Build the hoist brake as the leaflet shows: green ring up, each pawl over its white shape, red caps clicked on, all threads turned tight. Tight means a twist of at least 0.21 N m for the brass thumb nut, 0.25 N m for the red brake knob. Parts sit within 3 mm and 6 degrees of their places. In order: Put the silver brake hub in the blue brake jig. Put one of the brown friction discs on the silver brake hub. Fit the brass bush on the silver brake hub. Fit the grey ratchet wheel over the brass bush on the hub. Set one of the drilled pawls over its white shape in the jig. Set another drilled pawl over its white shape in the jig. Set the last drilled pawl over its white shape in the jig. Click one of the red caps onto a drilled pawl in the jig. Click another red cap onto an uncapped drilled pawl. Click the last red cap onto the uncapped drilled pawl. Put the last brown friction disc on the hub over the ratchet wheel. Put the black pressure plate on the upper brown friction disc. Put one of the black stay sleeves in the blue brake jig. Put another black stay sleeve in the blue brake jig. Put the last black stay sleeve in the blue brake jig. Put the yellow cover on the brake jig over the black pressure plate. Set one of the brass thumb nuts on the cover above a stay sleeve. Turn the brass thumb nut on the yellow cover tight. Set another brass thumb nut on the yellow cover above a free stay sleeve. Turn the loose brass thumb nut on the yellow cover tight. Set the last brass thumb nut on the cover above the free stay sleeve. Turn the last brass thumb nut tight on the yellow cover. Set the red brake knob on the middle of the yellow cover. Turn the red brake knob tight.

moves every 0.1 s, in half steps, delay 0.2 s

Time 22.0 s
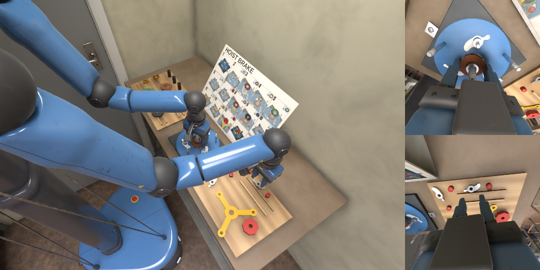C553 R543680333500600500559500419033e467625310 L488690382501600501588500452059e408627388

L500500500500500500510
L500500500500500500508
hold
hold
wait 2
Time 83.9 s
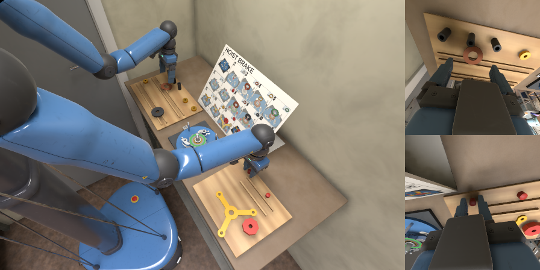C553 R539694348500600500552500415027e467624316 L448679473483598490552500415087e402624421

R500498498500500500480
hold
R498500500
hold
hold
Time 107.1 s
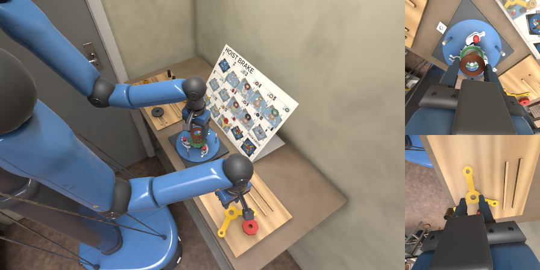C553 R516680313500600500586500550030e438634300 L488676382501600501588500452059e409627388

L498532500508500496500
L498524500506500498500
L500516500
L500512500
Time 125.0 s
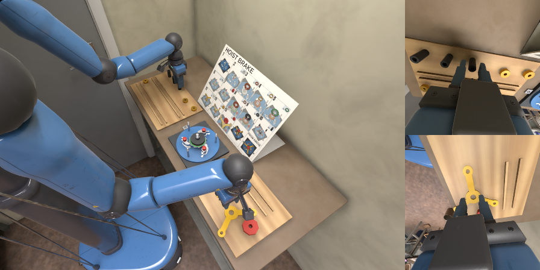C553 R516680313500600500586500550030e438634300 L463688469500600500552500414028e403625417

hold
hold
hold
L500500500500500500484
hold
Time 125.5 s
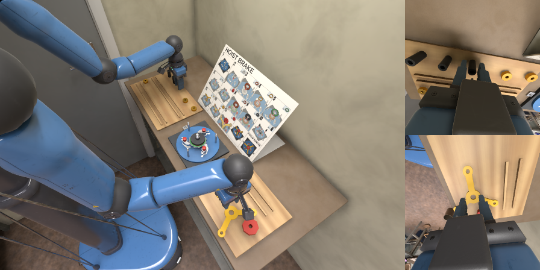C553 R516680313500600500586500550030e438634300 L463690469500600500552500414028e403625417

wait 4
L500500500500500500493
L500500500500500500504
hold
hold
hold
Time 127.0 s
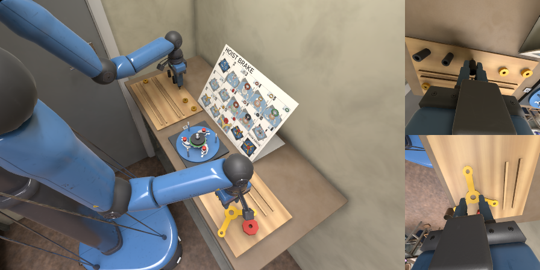C553 R516680313500600500586500550030e438634300 L463684468500600500552500414017e402626416

L514456435
L519482409
L524496388
L525500378
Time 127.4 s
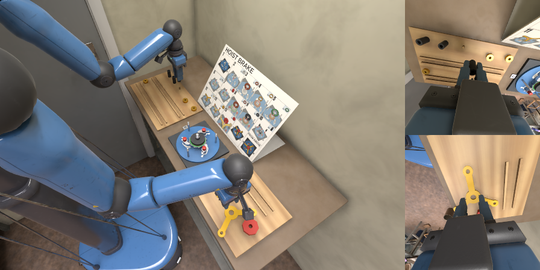C553 R516680313500600500586500550030e438634300 L466669458500600501552500414017e402627413

L525500378
L525500378
L525500380
L525500384
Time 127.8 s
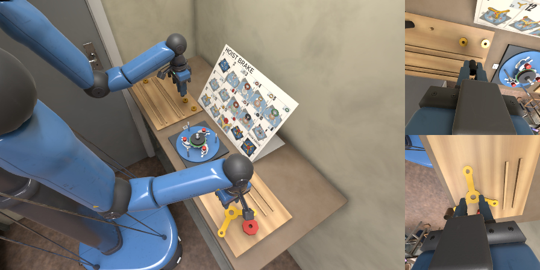C553 R516680313500600500586500550030e438634300 L471669431500600501552501414017e400629403

L524500390
L519500409
L514500431
L510506459
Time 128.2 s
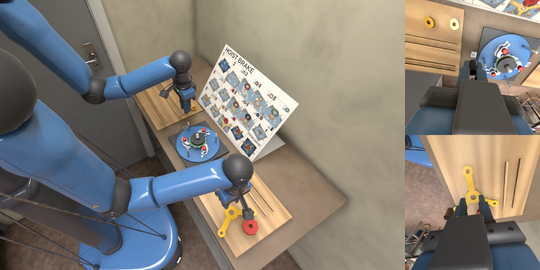C553 R516680313500600500586500550030e438634300 L477669406500600501552501414017e400630396

L505510480
L502506492
hold
hold
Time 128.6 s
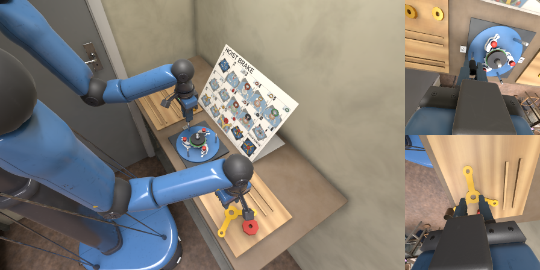C553 R516680313500600500586500550030e438634300 L478671398500600500552500414017e401630393

hold
L500500500
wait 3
L500506500498500502500
L500512500
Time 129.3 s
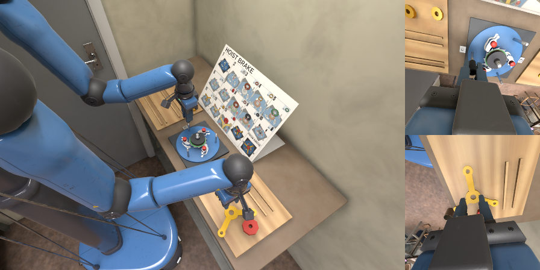C553 R516680313500600500586500550030e438634300 L478671398500600500552500414017e400630393

L500514500498500500500
L498518500
L498532500
L500544500
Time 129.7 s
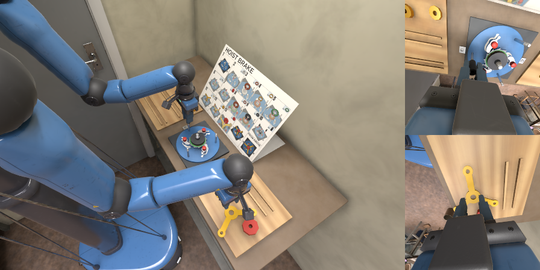C553 R516680313500600500586500550030e438634300 L478673398499600499552500414017e401630393

L500548500
L500546500
L500536500
L498522500
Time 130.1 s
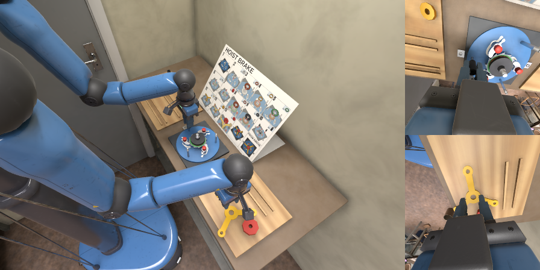C553 R516680313500600500586500550030e438634300 L478682398499600499552499414017e400630393

hold
L500500500
hold
L500500500
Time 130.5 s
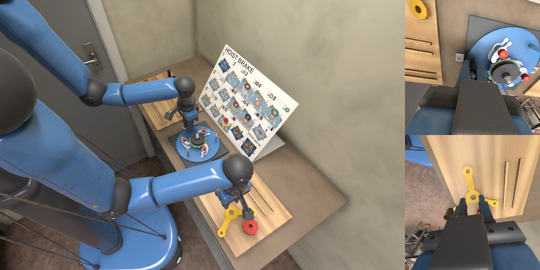C553 R516680313500600500586500550030e438634300 L478688398499600499552499414017e399630393

L500500500500500500510
L500500500500500500507
hold
hold
hold
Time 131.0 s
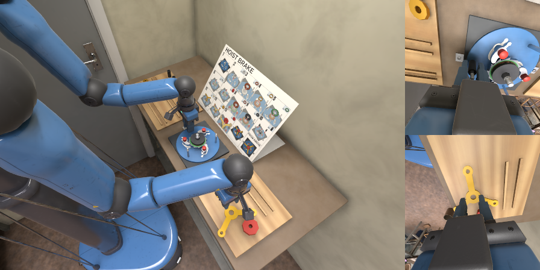C553 R516680313500600500586500550030e438634300 L478688398499600499552499414027e399630393

hold
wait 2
L500478500500500500504
L498456502
L497438510
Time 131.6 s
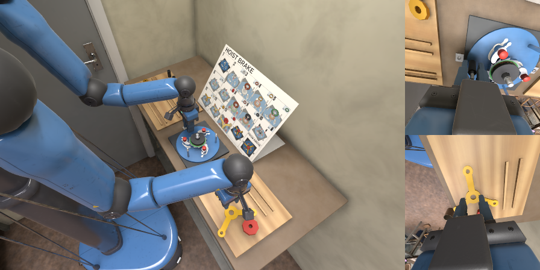C553 R516680313500600500586500550030e438634300 L478688398499600499552499414024e399630393

L493432524
L487454551
L480486577
L474500600
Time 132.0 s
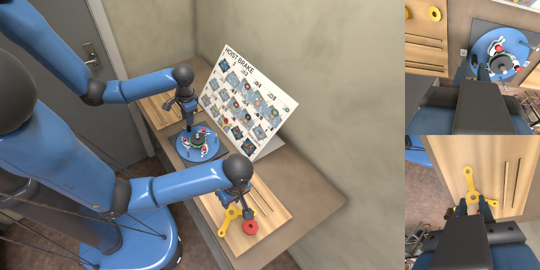C553 R516680313500600500586500550030e438634300 L478675401500600499552499414028e399630394

L469500614
L467500618502500500500
L469500618
L469500618
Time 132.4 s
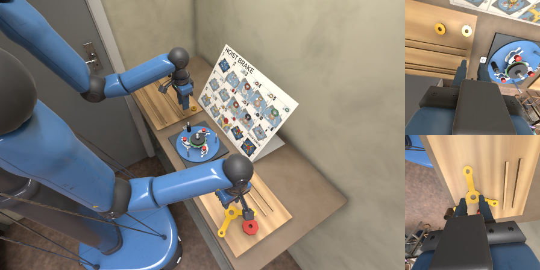C553 R516680313500600500586500550030e438634300 L472674421499600498552499414028e398630399

L469500620
L469500620
L469500620
L471498614
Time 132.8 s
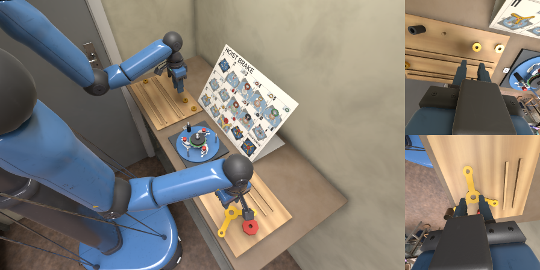C553 R516680313500600500586500550030e438634300 L465674448500600499552499414028e398629407

L472500606
L477506583
L483512559504500500500
L492520533
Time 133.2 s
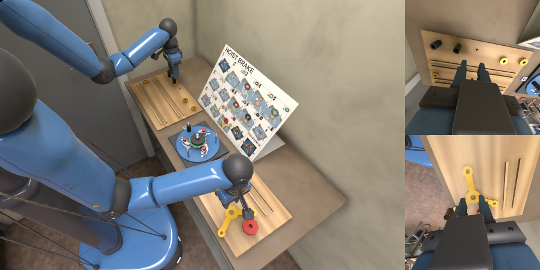C553 R516680313500600500586500550030e438634300 L458674473500600499552499414028e401625418

L497524514
L500514504
L500504500
hold
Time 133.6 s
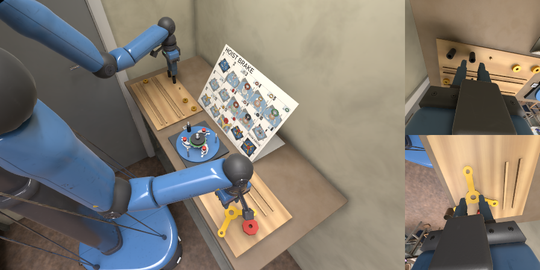C553 R516680313500600500586500550030e438634300 L455678482500600500552500414028e402624423

hold
hold
L500518498
L500536498
L498542498
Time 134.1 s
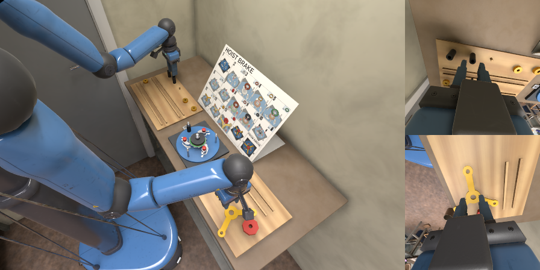C553 R516680313500600500586500550030e438634300 L455679482500600500552500414028e402624423

L498538500500498498500
L500532500
L500522500500500500500
L500510500
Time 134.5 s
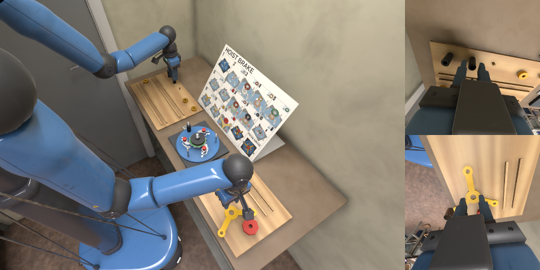C553 R516680313500600500586500550030e438634300 L455687481500600500552500415028e402624422

hold
hold
L500500500500500500484
hold
hold
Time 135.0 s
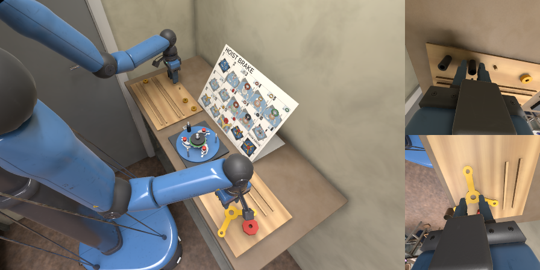C553 R516680313500600500586500550030e438634300 L455690482500600500552500415028e402624423

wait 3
L500498498500500500493
L500498498500500500504
hold
hold
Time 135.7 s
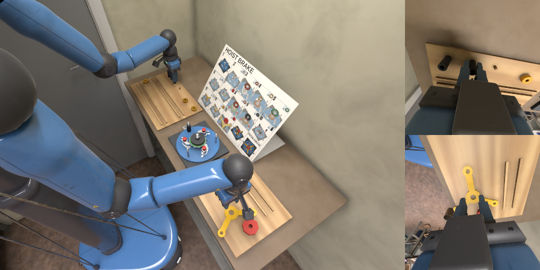C553 R516680313500600500586500550030e438634300 L455690481500600500552500415017e402624423

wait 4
L500480500
L500458500
L500428496
L501408486
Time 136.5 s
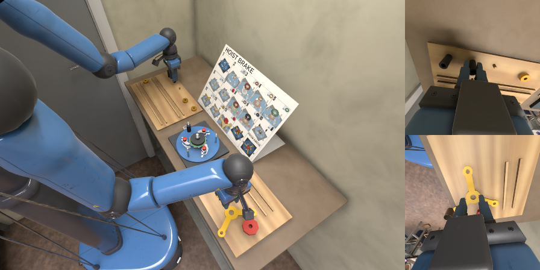C553 R516680313500600500586500550030e438634300 L455687482500600500552500415017e402624423

L506422464
L511450441
L517478419
L520494399
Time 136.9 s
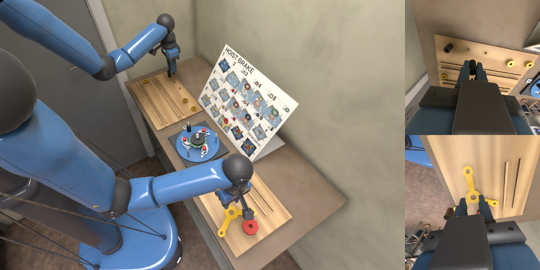C553 R516680313500600500586500550030e438634300 L456671476500600500552500415017e401625420

L522500389
L524500386
L523500384
L521500385
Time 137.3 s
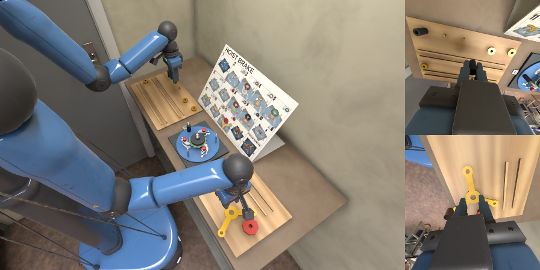C553 R516680313500600500586500550030e438634300 L461669453500600501552501415017e398629410

L521500385
L523500384
L523500384
L525500384
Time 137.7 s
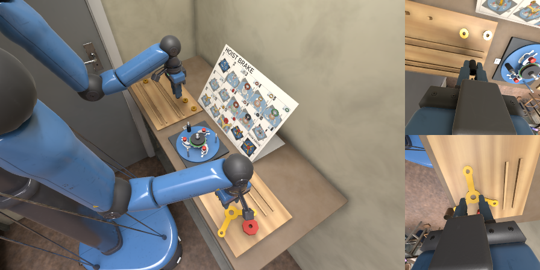C553 R516680313500600500586500550030e438634300 L466669428500600501552501415017e395631400

L523500384
L523500384
L523500384
L525500384
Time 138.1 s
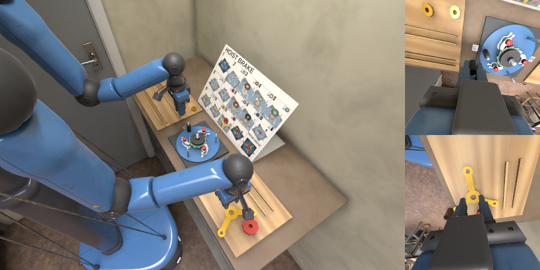C553 R516680313500600500586500550030e438634300 L471669402500600501552501415017e394632394

L524498388
L522500399
L519500417
L512502437
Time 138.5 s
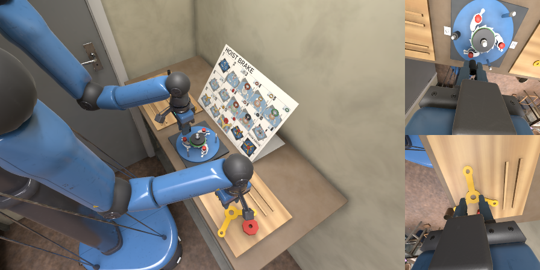C553 R516680313500600500586500550030e438634300 L476669377500600501552501415017e399630388

L508506461
L505508482
L504506494
hold
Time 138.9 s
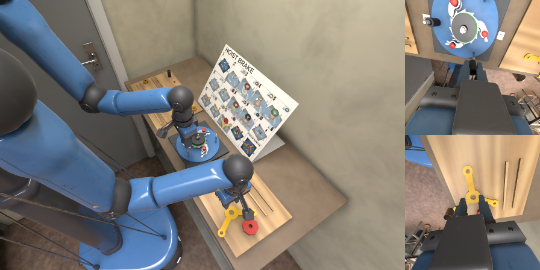C553 R516680313500600500586500550030e438634300 L479671365500600500552500415017e403629384

hold
hold
L498498500
hold
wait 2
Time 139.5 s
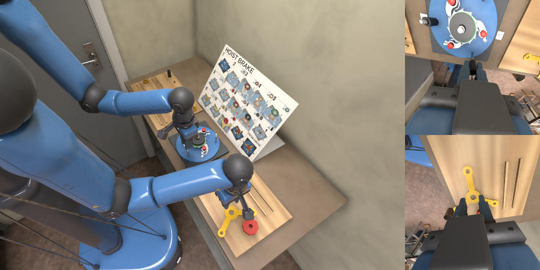C553 R516680313500600500586500550030e438634300 L479671365500600500552500415017e403629384

L500506500
L498514500498500500500
L498516500
L500518500
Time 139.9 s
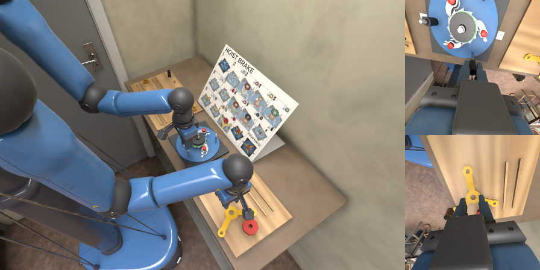C553 R516680313500600500586500550030e438634300 L479672365500600500552500415017e403629384

L500530500
L500544500
L498550500
L498548500
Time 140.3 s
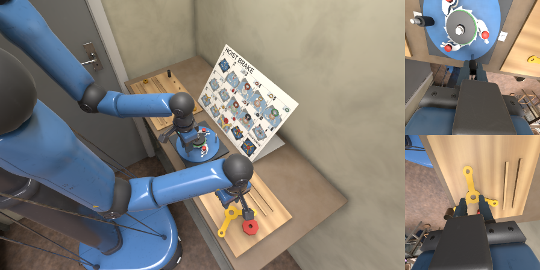C553 R516680313500600500586500550030e438634300 L479678365500600499552500415017e402629384

L498534500
L498520500
L498510500
hold
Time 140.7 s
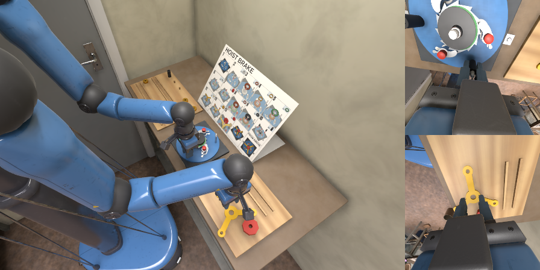C553 R516680313500600500586500550030e438634300 L479687365500600499552499415017e401630384

hold
L500500500500500500510
L500500500500500500507
hold
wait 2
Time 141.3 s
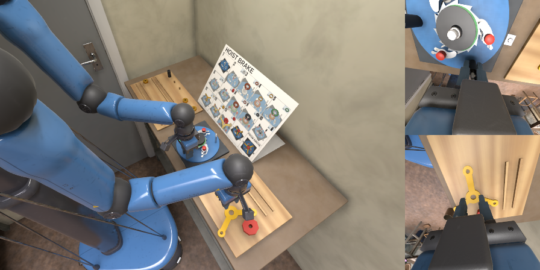C553 R516680313500600500586500550030e438634300 L479688365500600499552499415018e401629384

hold
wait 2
L498476500500500500504
L498454502
L497438512
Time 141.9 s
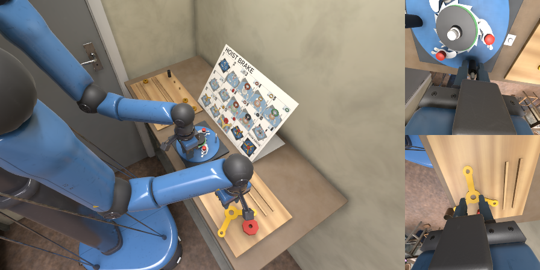C553 R516680313500600500586500550030e438634300 L479688365500600499552499415024e401629384

L494432528
L487456555
L483486581
L476498606
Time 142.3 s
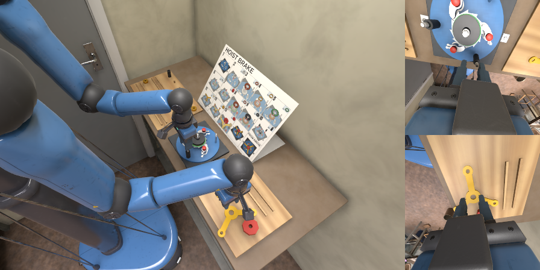C553 R516680313500600500586500550030e438634300 L478674370500600499552499415028e401630385

L471500620
L471500622
L471500624
L469502624
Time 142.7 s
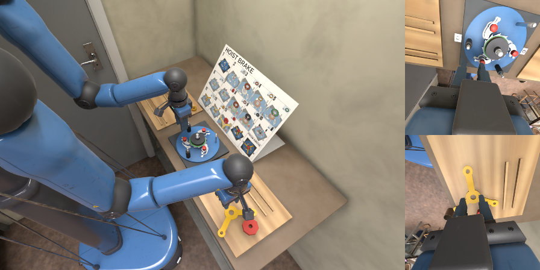C553 R516680313500600500586500550030e438634300 L472674393500600499552499415028e395632391

L471500624
L471500626
L471500626
L471500624
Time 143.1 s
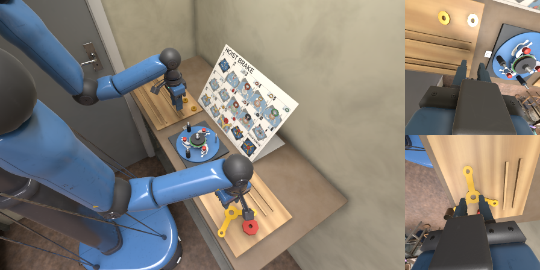C553 R516680313500600500586500550030e438634300 L465674421500600498552498415028e391632396

L471500626
L471500626
L473500626
L473500626504500500500
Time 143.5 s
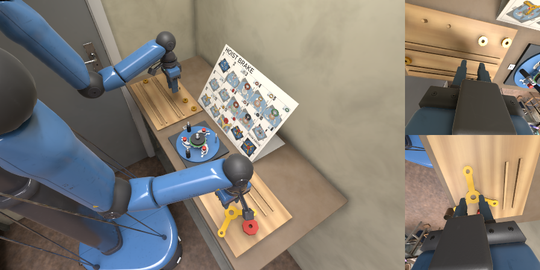C553 R516680313500600500586500550030e438634300 L459674448500600498552498415028e393631404

L471498626
L473498620
L474500612
L479506591
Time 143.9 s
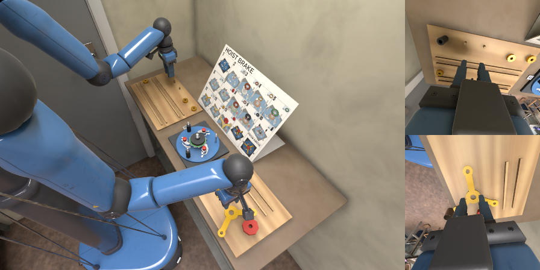C553 R516680313500600500586500550030e438634300 L452674475500600499552499415028e397627416

L486512565
L494520538
L499524516
L498514504
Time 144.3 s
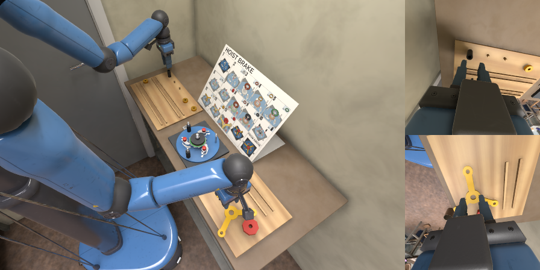C553 R516680314500600500586500550030e438634300 L448676493500600499552499415028e400622428

hold
L500500500
hold
hold
hold
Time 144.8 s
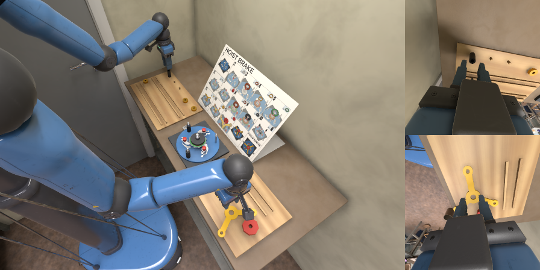C553 R516680313500600500586500550030e438634300 L448679494500600500552500415028e401621430

L500518500500502500500
L500538500
L500542500
L500538500
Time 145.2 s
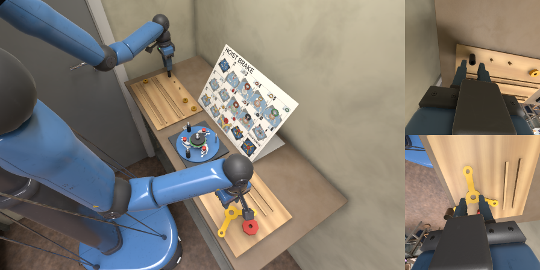C553 R516680313500600500586500550030e438634300 L448682494500600500552500414028e401621430

L500530500
L500522500
L500510500
hold
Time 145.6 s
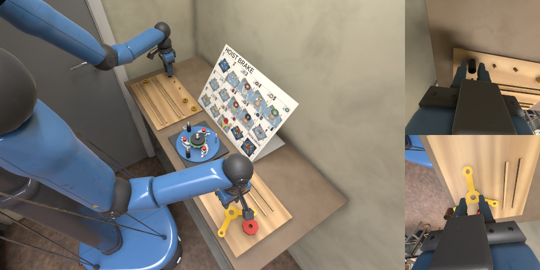C553 R516680313500600500586500550030e438634300 L448690494500600500552500414028e401620430

hold
L498500500500500500484
hold
hold
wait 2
